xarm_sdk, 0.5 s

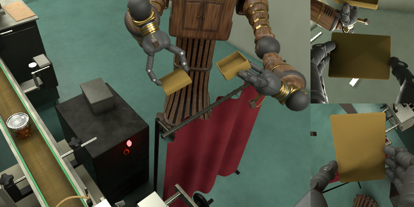R 748 -110 577, 42 50 -76, 39 -85 -34, 84, tips 0 -53 145, 23 45 146, 0 49 146, -23 49 147. L 750 99 627, -4 -91 42, 93 12 35, 105, tips 0 59 146, 23 -55 148, 0 -64 147, -23 -87 141. Camera 1470 -81 1171, -70 -7 -71, -12 99 2
right.set_servo_cartesian([747.8, -110.3, 576.8, -155.8, -33.5, 10.8])
right.set_gripper_position(565)
right.move_thumb(0.0, -53.0, 144.7)
right.move_index(23.0, 44.8, 146.5)
right.move_middle(0.0, 48.5, 146.3)
right.move_ring(-23.0, 48.6, 146.8)
left.set_servo_cartesian([749.6, 98.9, 627.0, 39.9, 56.8, -47.7])
left.set_gripper_position(705)
left.move_thumb(0.0, 58.7, 146.5)
left.move_index(23.0, -55.1, 147.8)
left.move_middle(0.0, -63.6, 146.6)
left.move_ring(-23.0, -86.8, 141.5)

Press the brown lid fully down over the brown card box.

right.set_servo_cartesian([730.4, -7.5, 642.8, -150.4, -28.4, 7.5])
right.set_gripper_position(466)
right.move_thumb(0.0, -43.8, 145.0)
right.move_index(23.0, 45.2, 146.5)
right.move_middle(0.0, 42.5, 146.5)
right.move_ring(-23.0, 42.6, 146.9)
left.set_servo_cartesian([749.5, 98.9, 627.2, 39.9, 56.9, -47.7])
left.set_gripper_position(605)
left.move_thumb(0.0, 45.3, 147.9)
left.move_index(23.0, -52.5, 148.2)
left.move_middle(0.0, -45.7, 148.7)
left.move_ring(-23.0, -88.8, 140.0)
